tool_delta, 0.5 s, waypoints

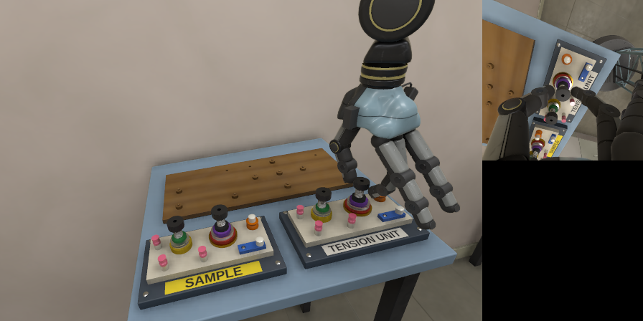R 202 288 399, 0 100 1, 49 0 -87, 30, tips 0 -27 176, 30 125 157, 0 26 178, -30 125 157. Base. Camera 382, -4 50 87, 100 8 0

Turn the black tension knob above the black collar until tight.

R499500499500499456477t500507500i500498502m500492499r500498502
